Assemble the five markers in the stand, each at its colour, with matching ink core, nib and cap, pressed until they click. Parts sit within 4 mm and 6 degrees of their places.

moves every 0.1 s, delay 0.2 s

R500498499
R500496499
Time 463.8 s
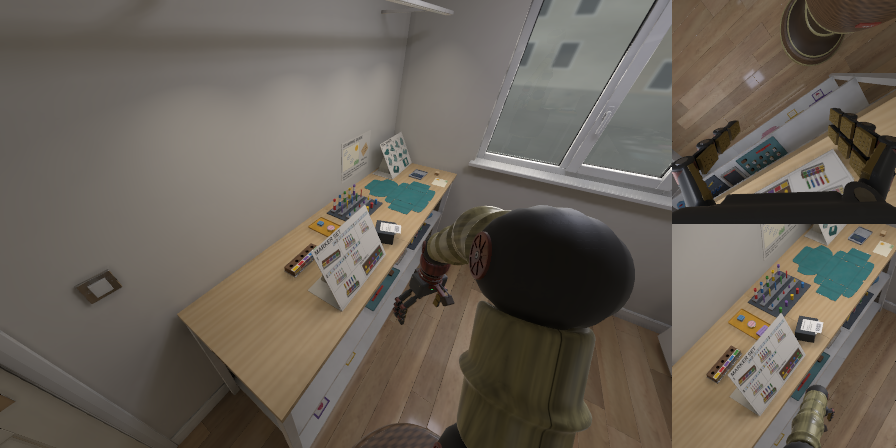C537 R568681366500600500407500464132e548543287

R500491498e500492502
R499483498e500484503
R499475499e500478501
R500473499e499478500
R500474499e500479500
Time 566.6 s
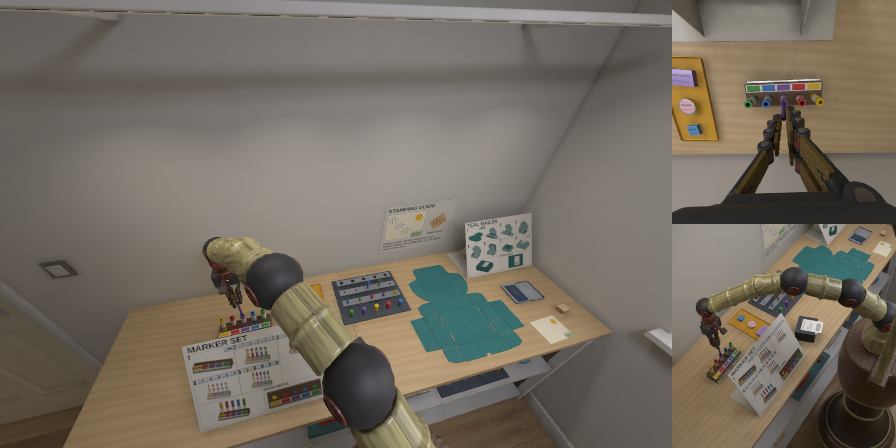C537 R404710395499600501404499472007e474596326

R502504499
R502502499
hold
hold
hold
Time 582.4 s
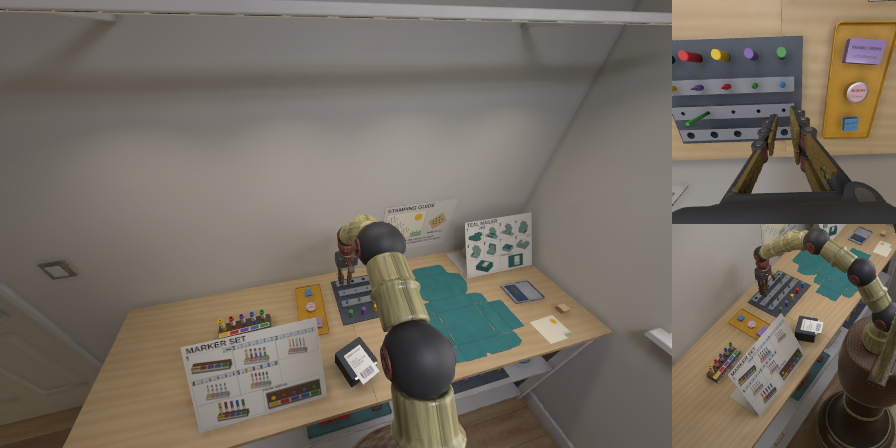C537 R517727435499600500403499475019e531595350

R550500517
R549501516
R544500514
R537499512
R525499508
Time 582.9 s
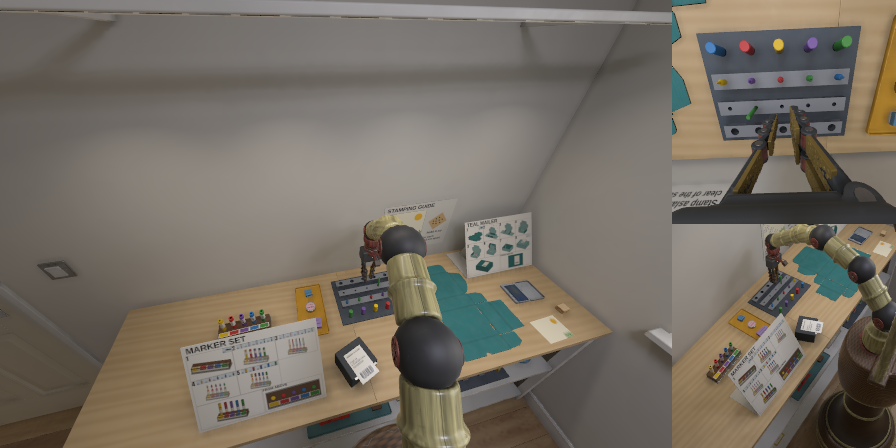C537 R543728445499600500403499475019e544603355

R515499504
R506498500
R501498499
R499498499501501500500
hold
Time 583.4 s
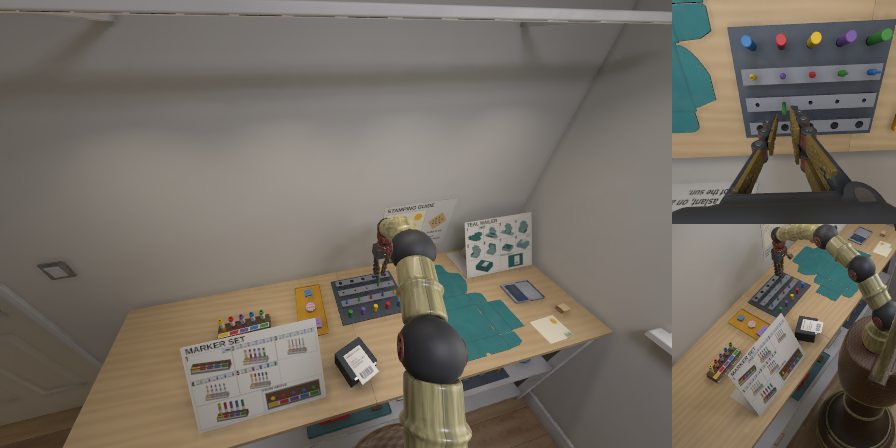C537 R553728449499600500403499475019e548605357

R500498498
hold
hold
R498498498
R497498497
hold
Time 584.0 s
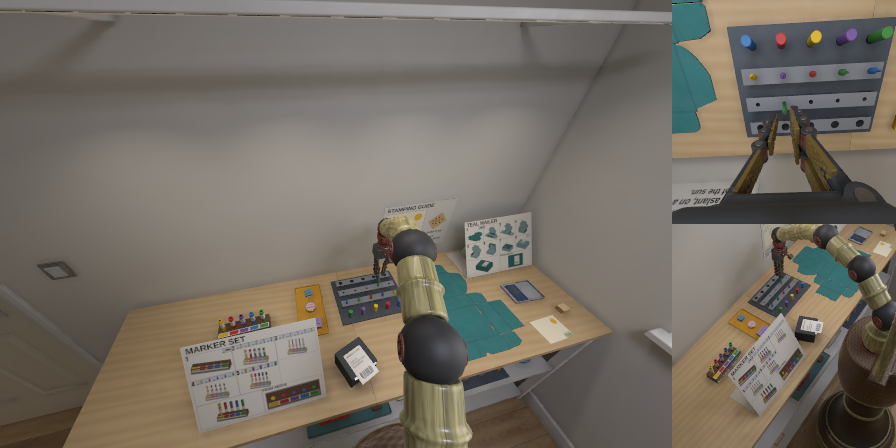C537 R553729449499600501403499476019e548605356

hold
hold
R499503499500499500500
R499509499
R499512498
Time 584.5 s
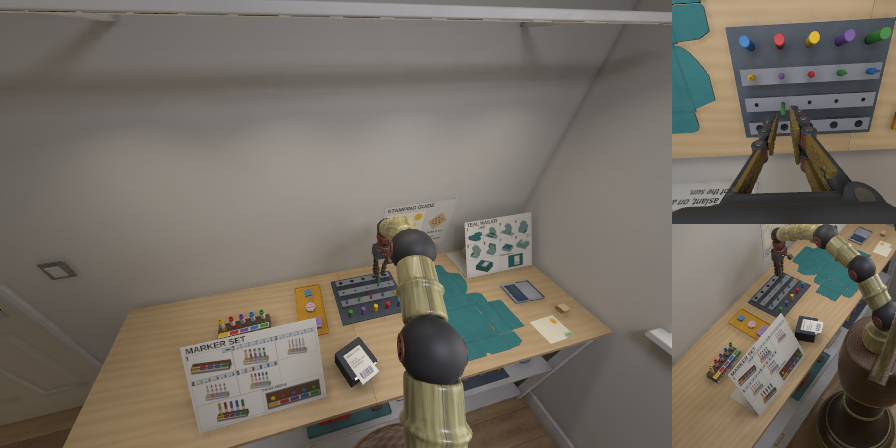C537 R553730449499600501403499475019e548606357

R500509499500500499488
R500505499
R499502498501500500500
hold
hold
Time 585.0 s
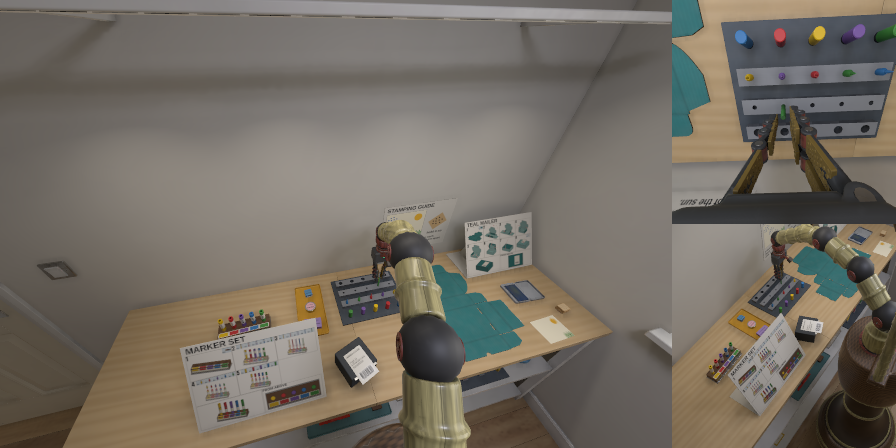C537 R553735448500600501403500475019e548609358

hold
hold
R500498499500500500497
hold
hold
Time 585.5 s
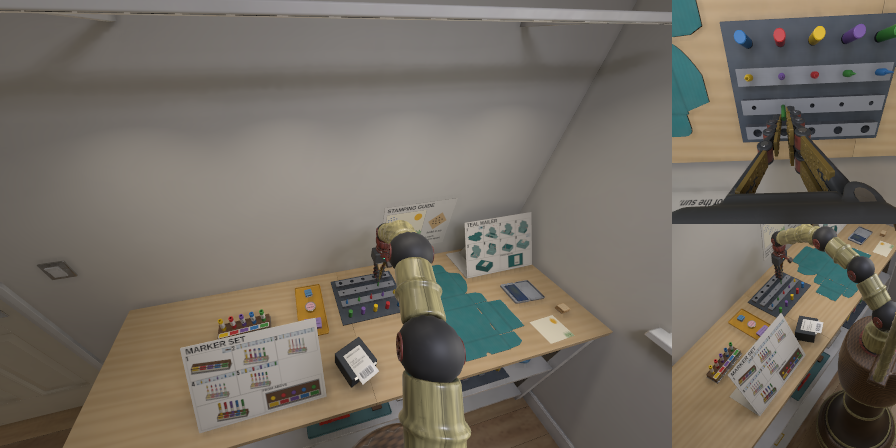C537 R553734449499600501403500475007e548609358

hold
R499491498
R499481498
R498465498
R496454497
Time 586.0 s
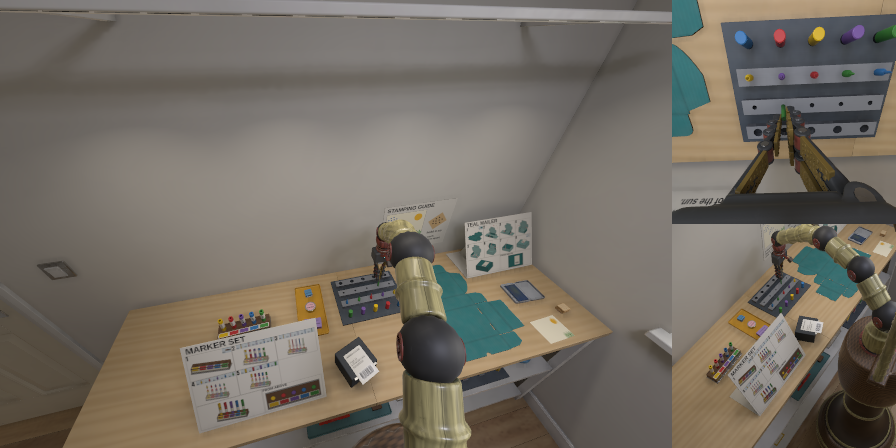C537 R553730448499600501403500475007e548606357

R486450493
R474455489
R460467484
R451481481
R447492480499499500500
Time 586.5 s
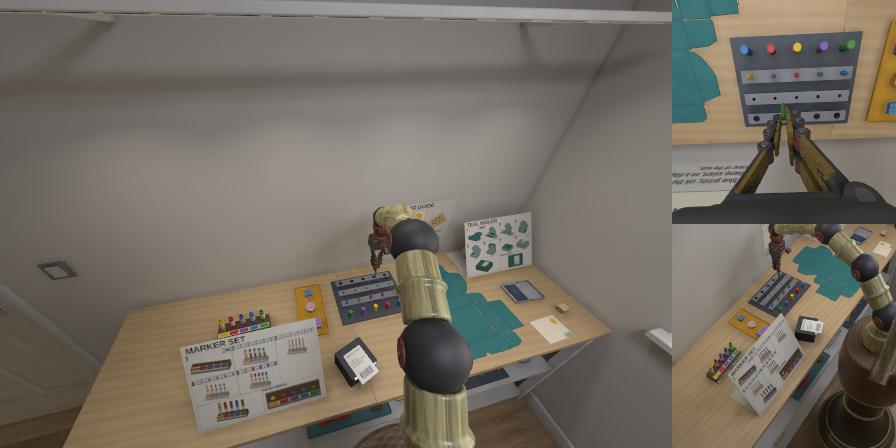C537 R542709445499600502403500475007e542591350

R447496480
R447497479
R447497478
R446497479
R446498479
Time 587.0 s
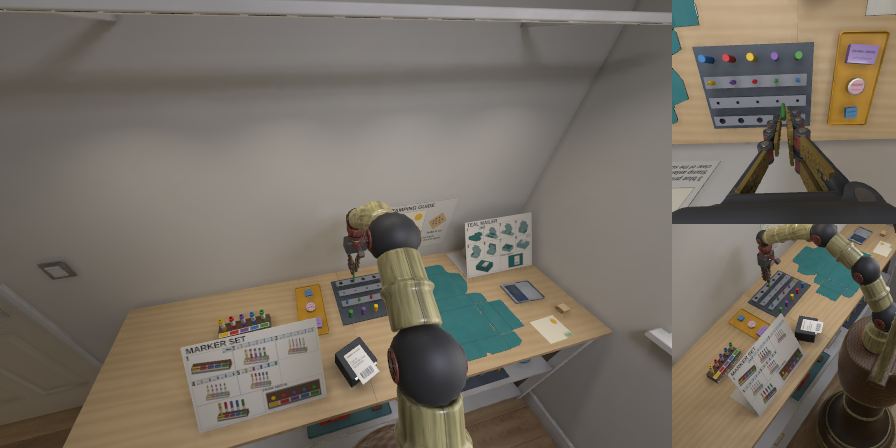C537 R512707433500600501403500474007e529583343

R447498479500499501500
R448498479
R448497480
R447497480
R448498479
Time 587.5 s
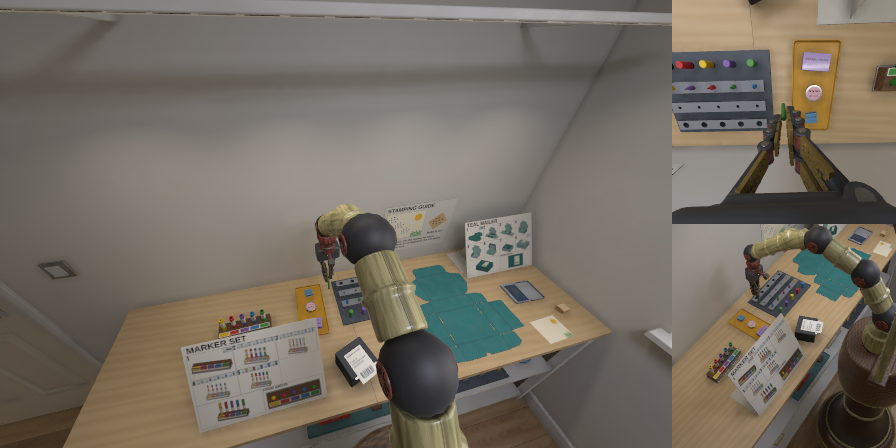C537 R487707424500600501404500474007e515581338

R448498479499499501500
R448498480
R449498480
R449498480
R449497480
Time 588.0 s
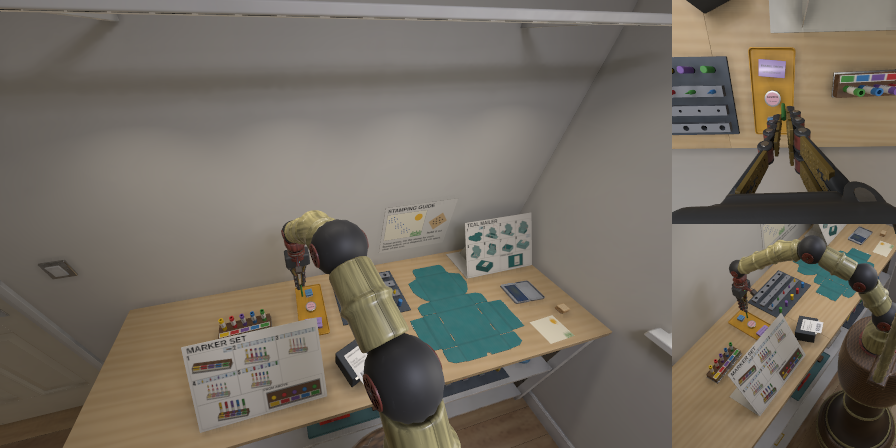C537 R455707412500600500404500473007e502582333

R449498480
R450498480500499501500
R455498482
R461497485
R473497489
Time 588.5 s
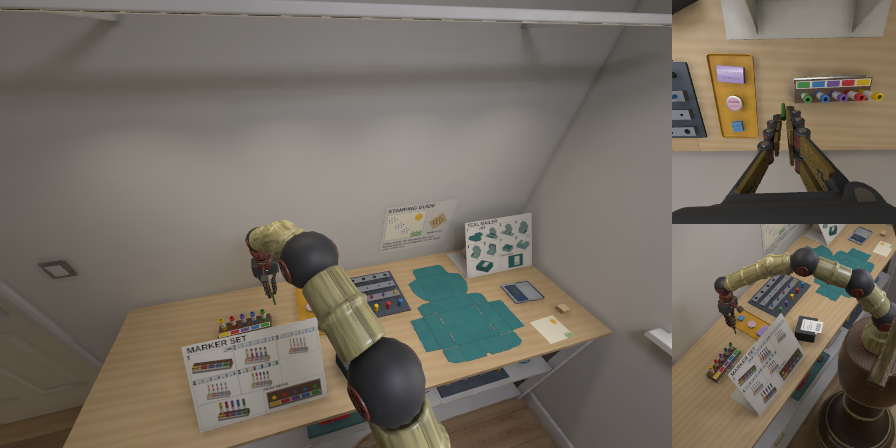C537 R431707403500600501404500472007e488586329

R485498493
R495498497
R500498499
hold
hold
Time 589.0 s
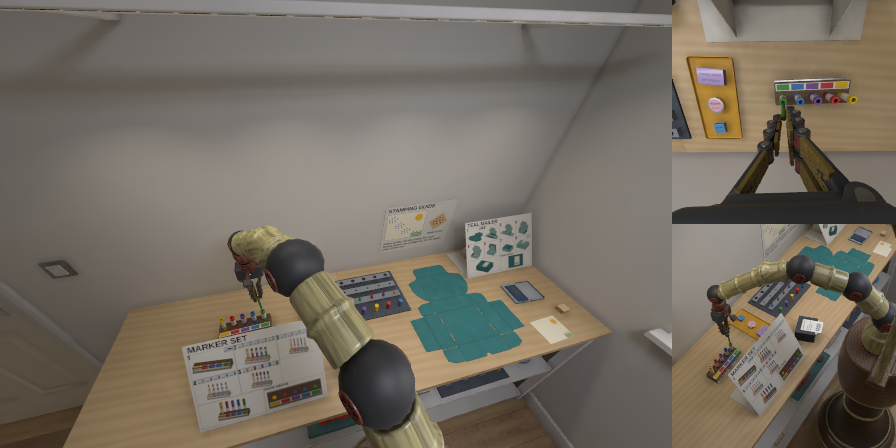C537 R423707400499600500404499472007e484588327

hold
hold
R503498499
R504498500
hold
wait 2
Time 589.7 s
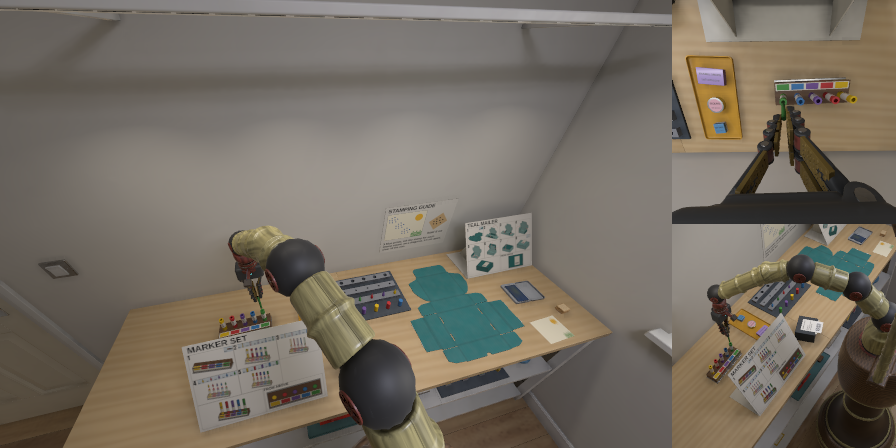C537 R423707400499600500404499472007e485588327

R501503499
R501508498
R501510498
R501507499
R501505499
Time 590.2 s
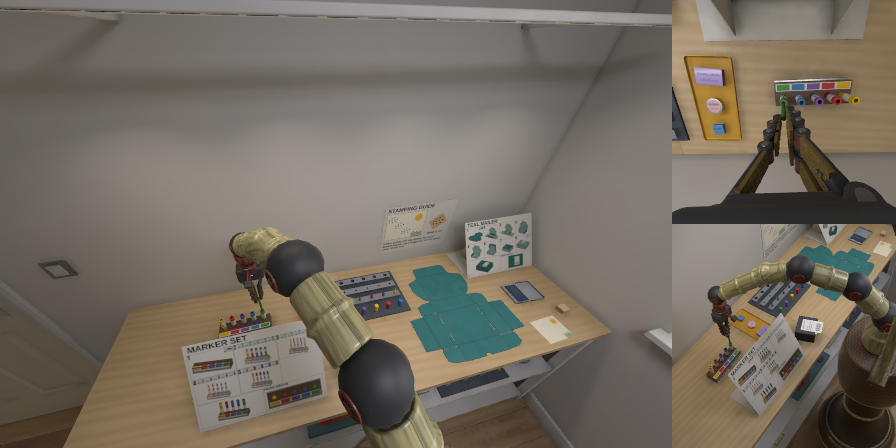C537 R423710400499600500404499472007e484589328

R502504499
R502502499
hold
hold
R501507499
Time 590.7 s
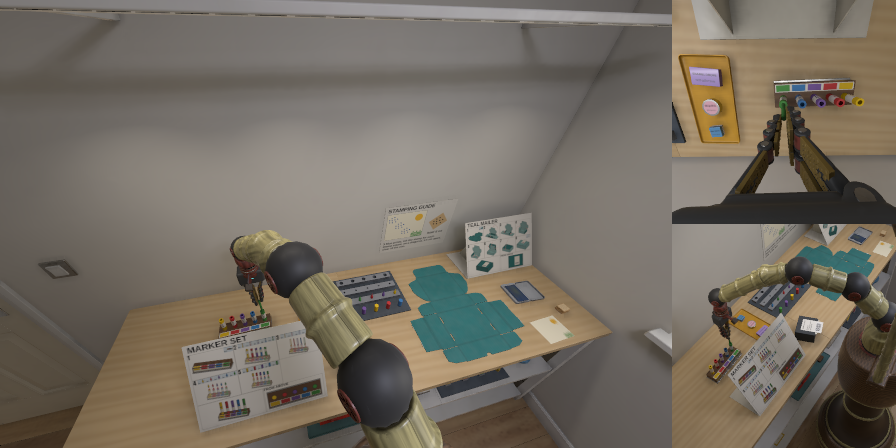C537 R423713400499600500404499472007e483591328

R502517499
R502527499
R501529500500500500512
R502523499
R502512499
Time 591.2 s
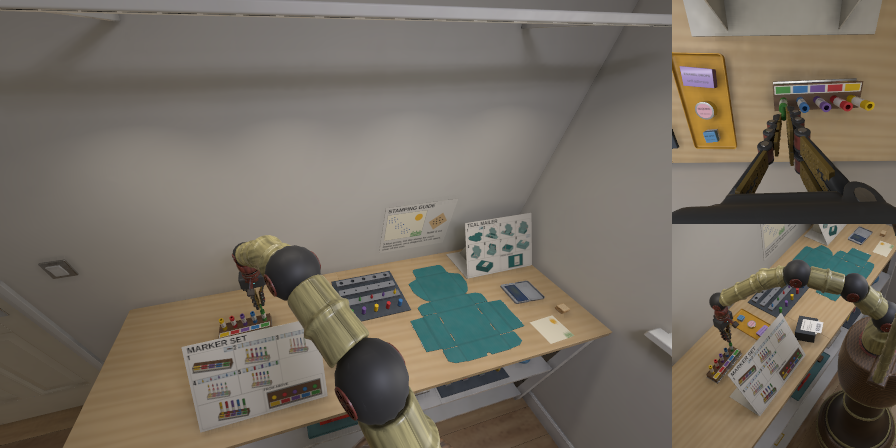C537 R423725400500600500404500472007e481597331

hold
hold
R501498499
hold
hold
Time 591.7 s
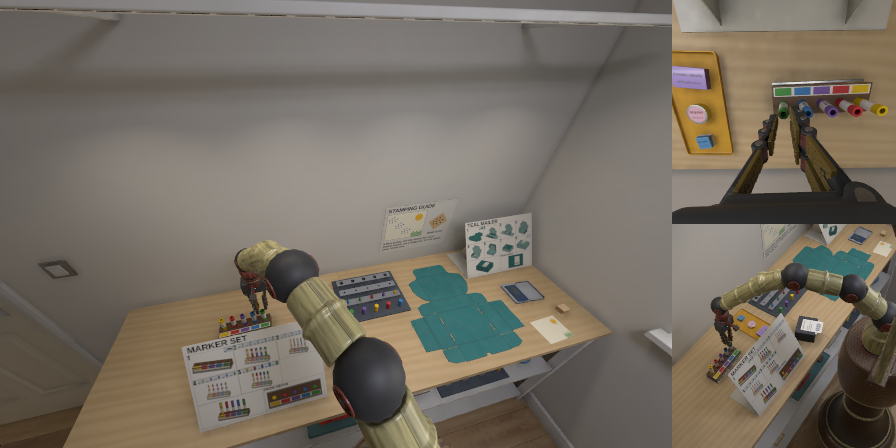C537 R423727400499600500404499472019e481599332

hold
hold
R509498501
R518498503
R532498506
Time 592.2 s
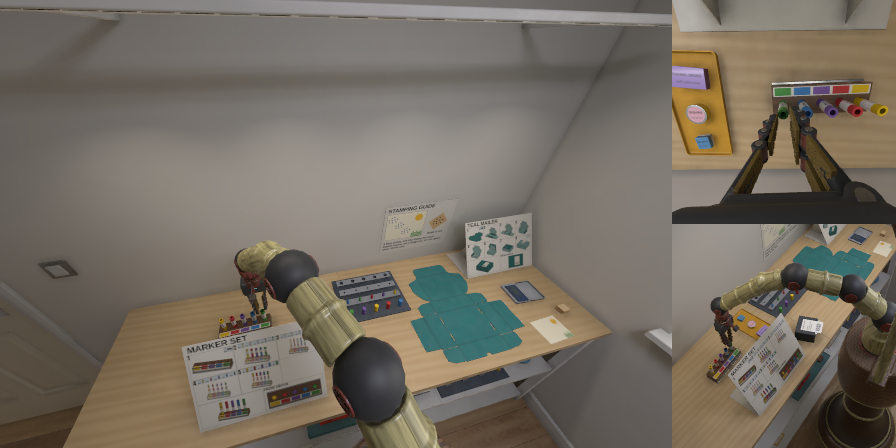C537 R425727401499600500404499472019e482599332

R543499509
R551499512
R554499512
R555500512
R555500512
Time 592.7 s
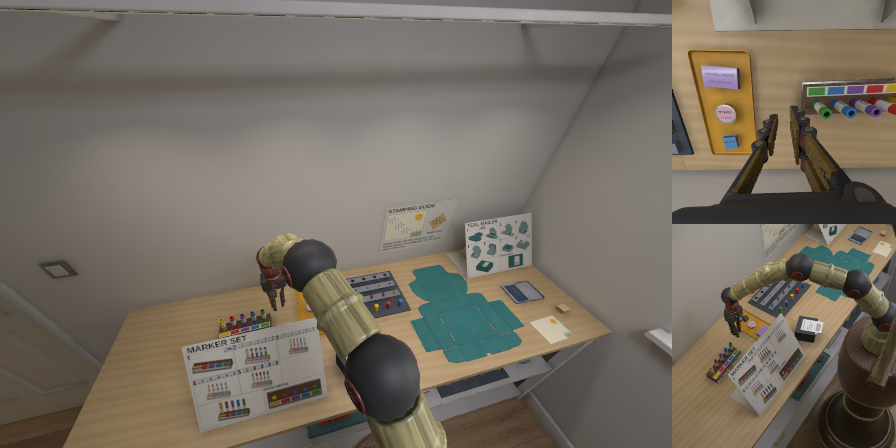C537 R446727406499600500404499472019e493593335

R555500511
R555499512
R556499512501501499500
R556500512
R555500512
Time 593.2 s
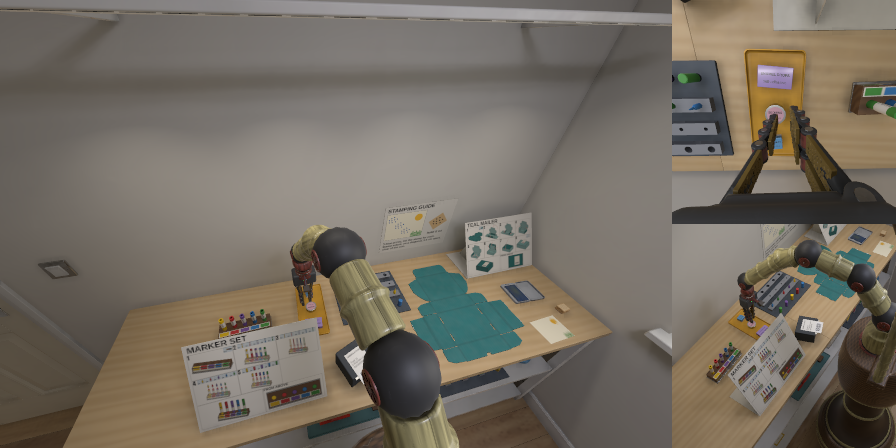C537 R478728413499600501404499473019e507589339

R555499513500500500504
R555500512
R555500512500501499500
R555499512
R555499512
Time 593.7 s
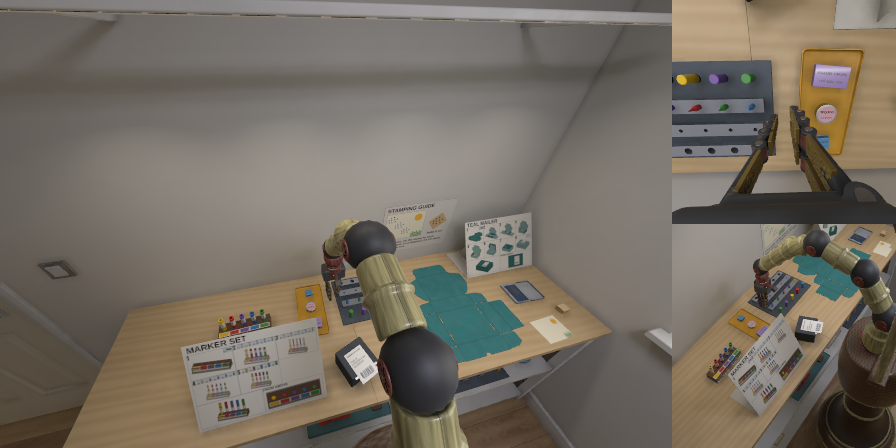C537 R503729420499600500404499473019e522588343

R555500512
R554500512
R554499512
R554499512500501499500
R554500511
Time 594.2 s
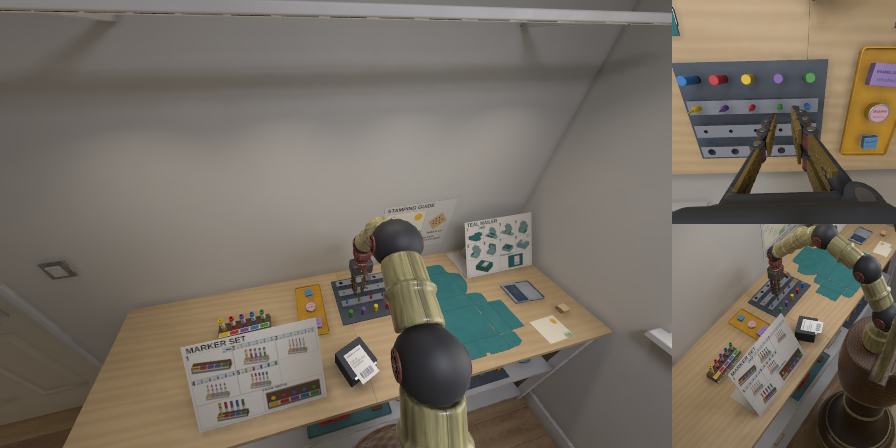C537 R532730427499600500404499473023e537590347

R554500512
R553501511
R552502511
R545507509
R537510508501501499500
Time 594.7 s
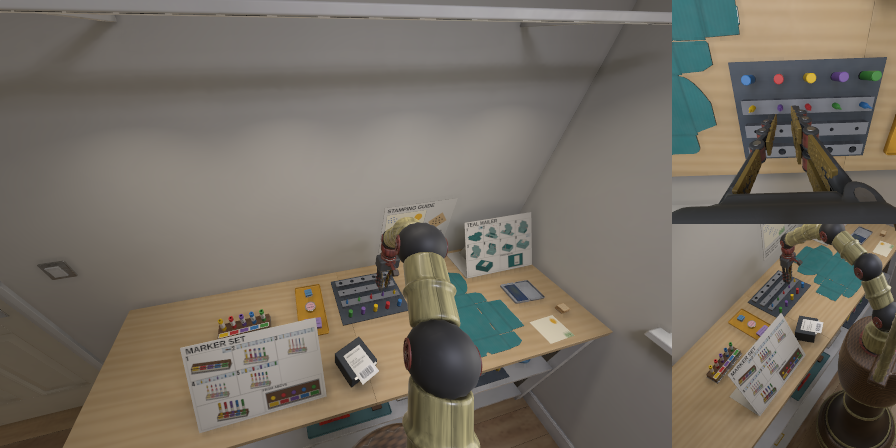C537 R561731434499600500403499474023e552597350

R522512504
R509510501
R501505499
hold
hold
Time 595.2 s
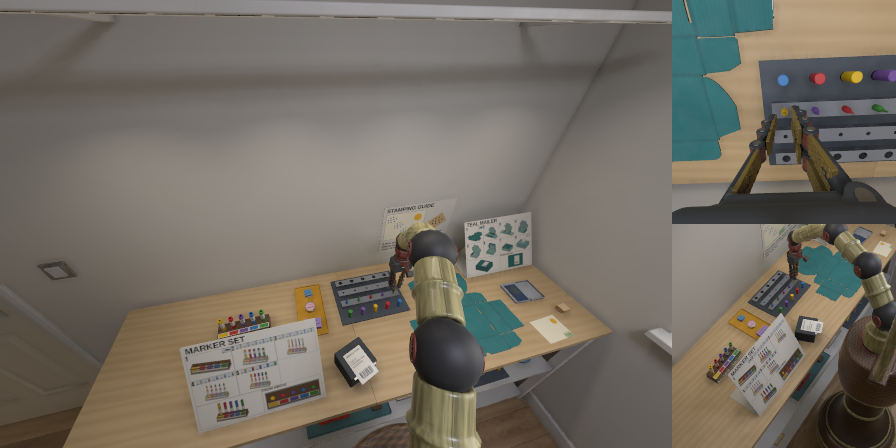C537 R572737437499600501403500475023e558603353

hold
hold
hold
R498498499
R497498498
hold
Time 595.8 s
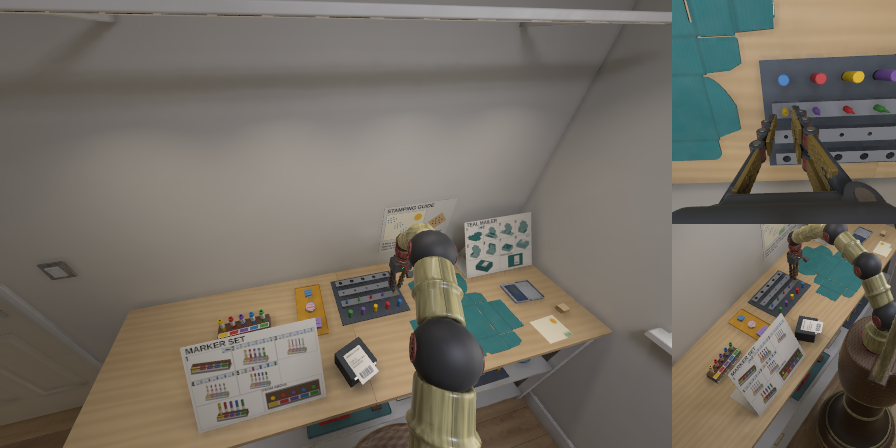C537 R571737437500600501403500475023e558603353

hold
hold
R499505499
R499513499
R499519498
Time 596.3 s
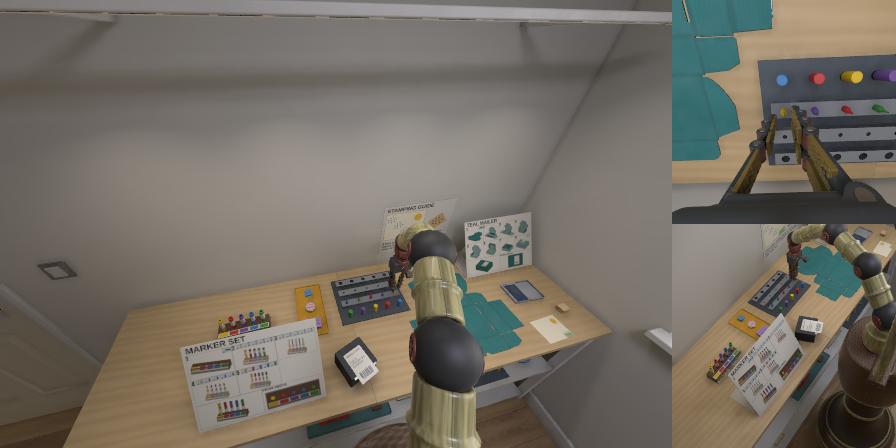C537 R571739437500600501403500475023e558604353

R500518499500500500477
R500512499
R500505499
Re500501506
hold
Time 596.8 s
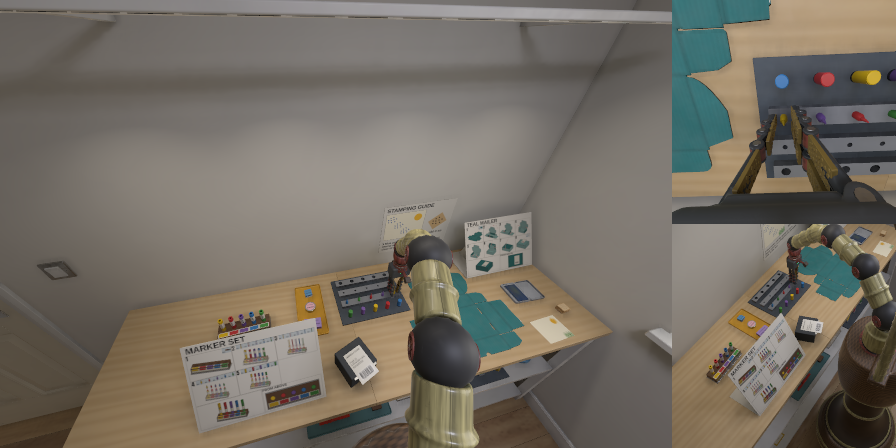C537 R571747436500600500403500475022e558610355

R499498498
hold
hold
hold
R499491498
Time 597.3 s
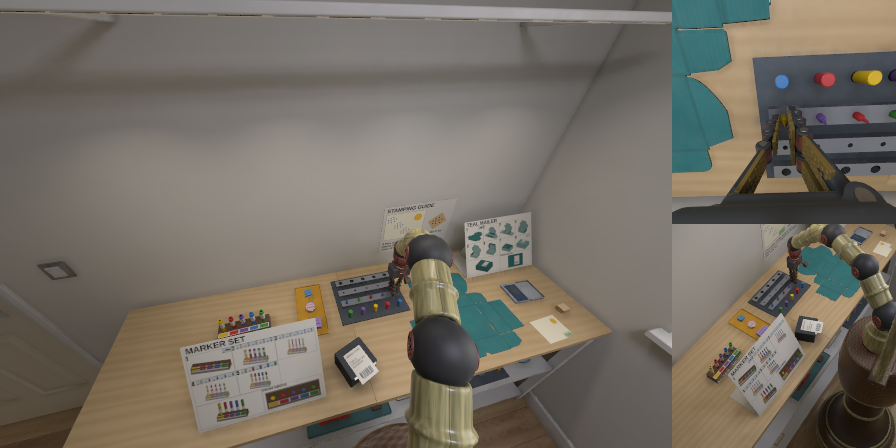C537 R571746437500600500403500475011e558609356

R499482498
R498467498
R495456497
R485452495
R473456492
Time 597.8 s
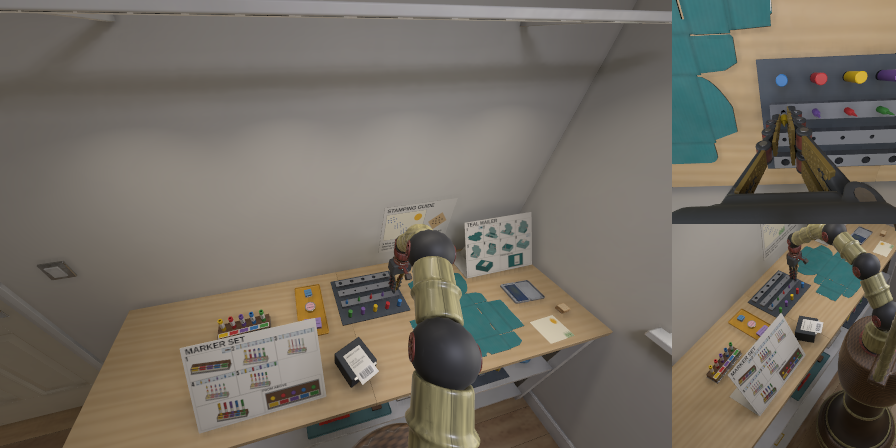C537 R570732436500600501403500475010e557600352

R460468489
R451481487
R447492485
R447496485
R447497485500499501500
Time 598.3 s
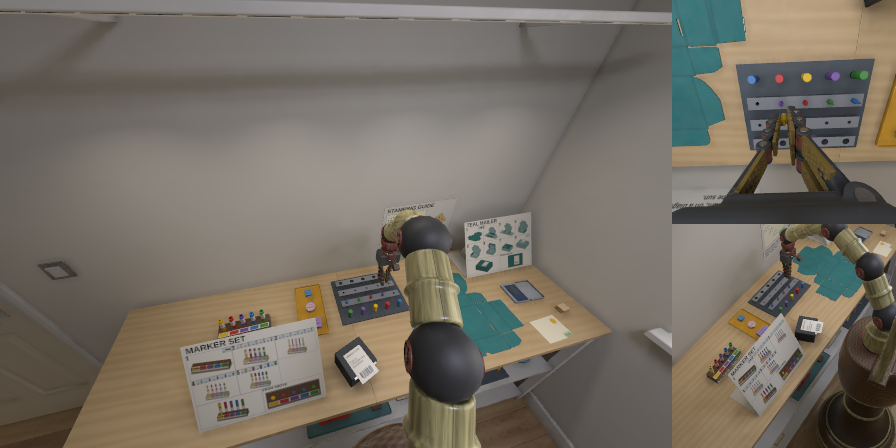C537 R547721430500600501403500475010e546587346

R447497485
R447497485
R447497485
R446497485
R446497485
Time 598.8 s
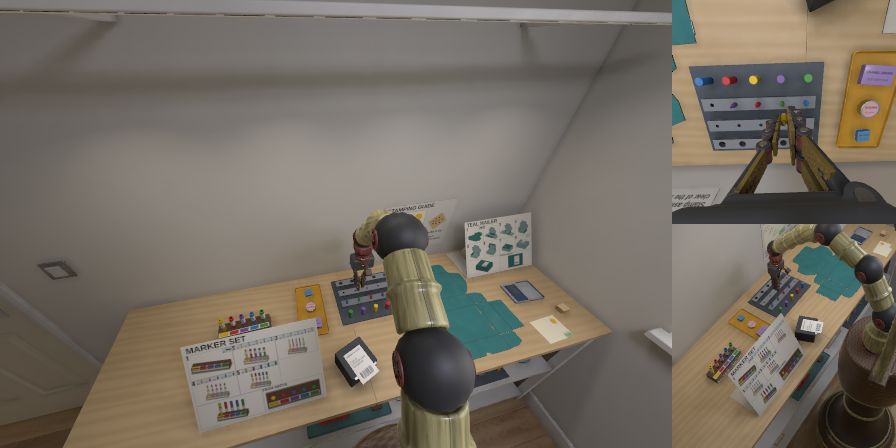C537 R521720424500600501403500474010e531583342

R447498485
R447498485
R447498485
R448497486
R448497486500499501500
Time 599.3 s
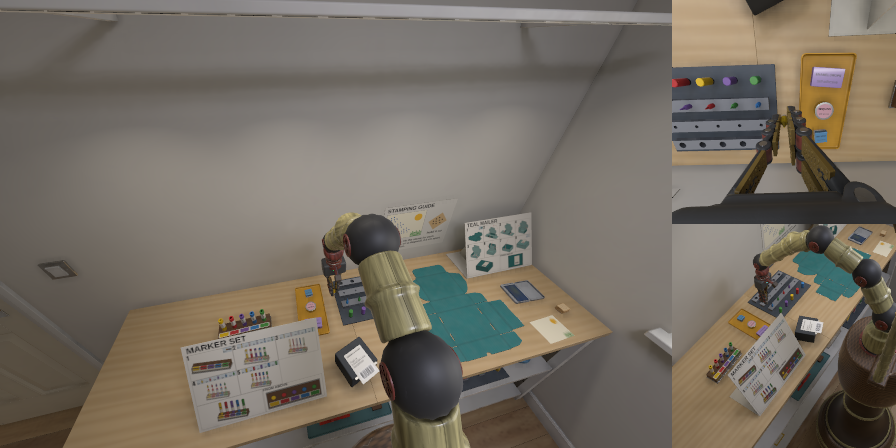C537 R493720416500600501403500474010e517582338

R448497486
R448498485
R448498485
R448497486
R448496487
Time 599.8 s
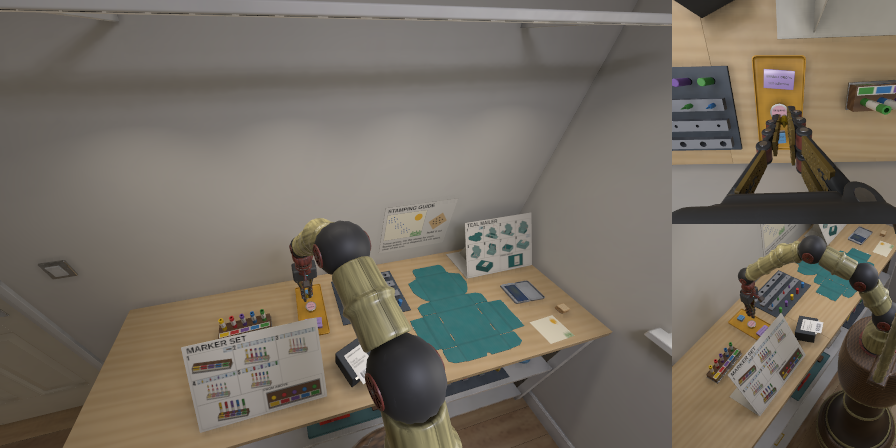C537 R462719408500600501404500474010e503584334

R449498486
R449498485
R449497486500499501500
R449496486
R449498486
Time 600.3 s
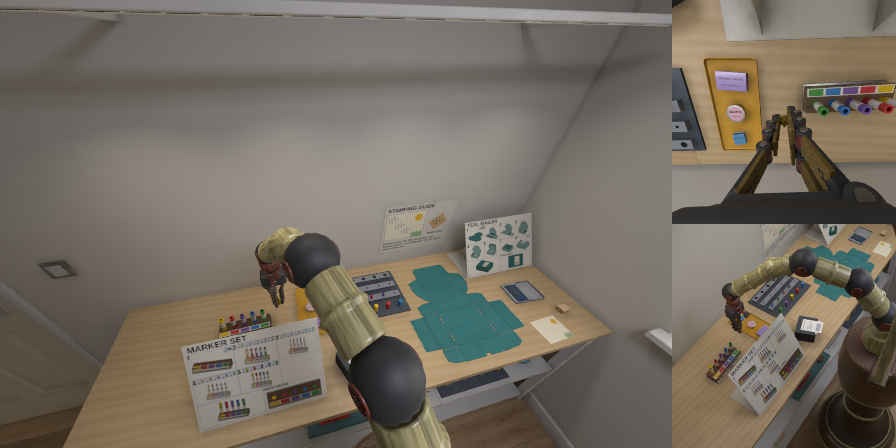C537 R436719401500600501404500473010e489589330

R448498486
R448497486
R449497485
R449497485
R450497486
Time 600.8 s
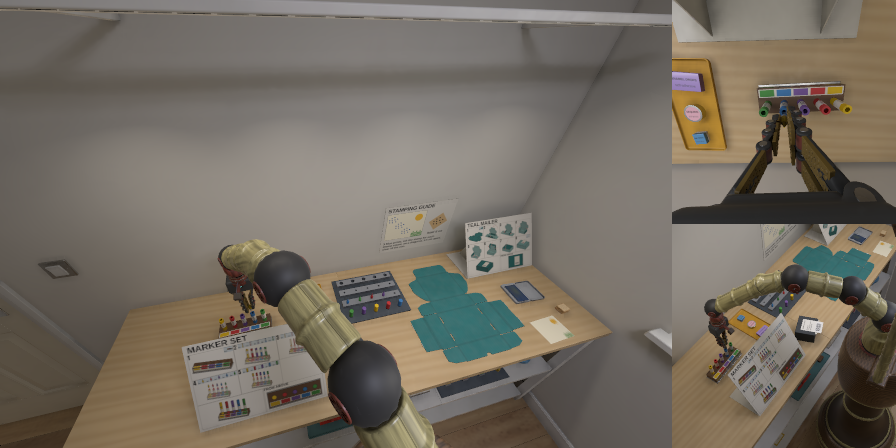C537 R408719394500600501404500473010e474598327

R455497487
R463498489
R475498492
R486497495
R495497497
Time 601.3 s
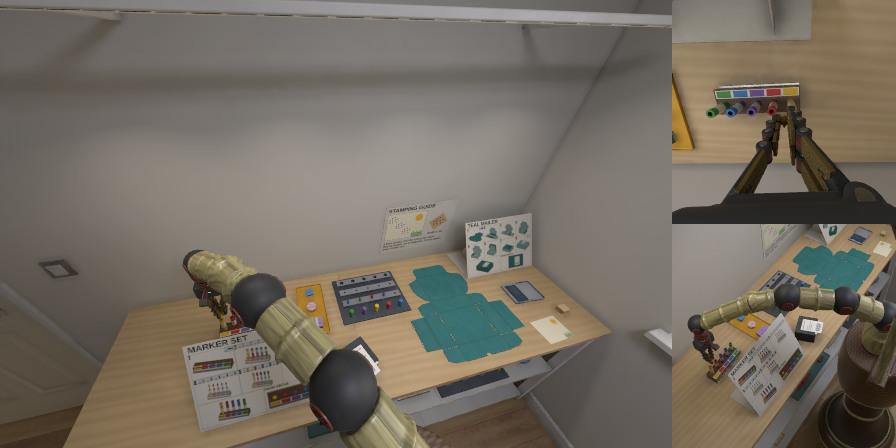C537 R386718388500600501404500473010e464611324

hold
R502498499
hold
hold
hold
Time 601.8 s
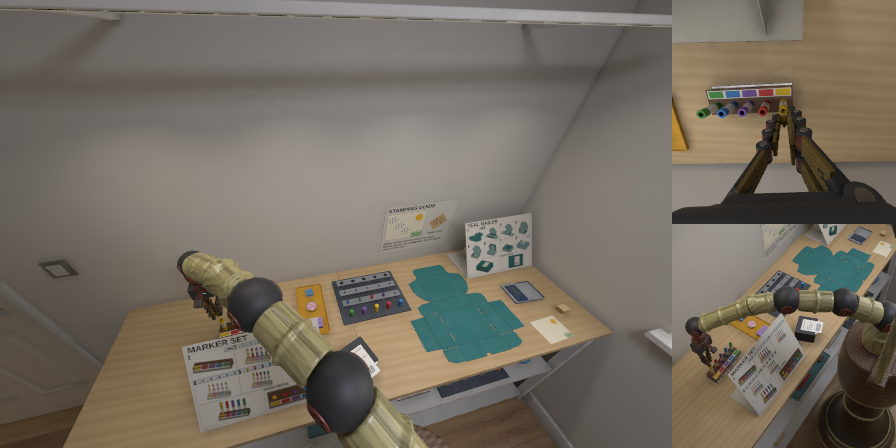C537 R384718388499600501404500473010e462612324

hold
R504497500
hold
hold
hold
hold
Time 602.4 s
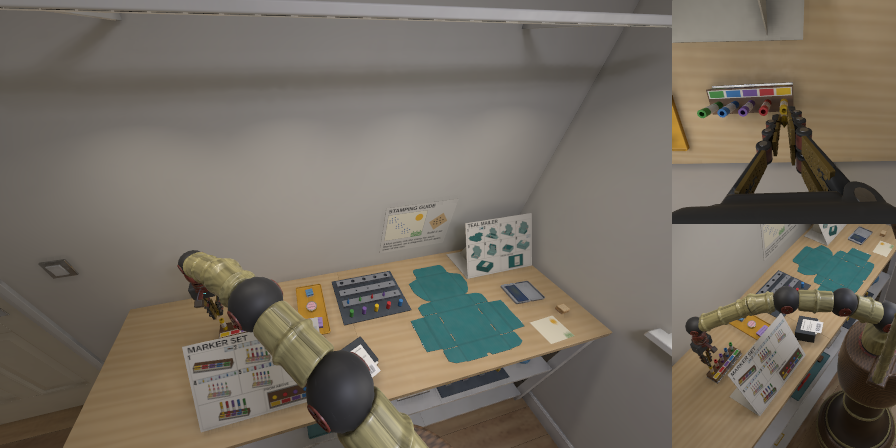C537 R385718388499600501404500473010e463611324

R502505498
R502511498
R502512498
R502508499
R503506499
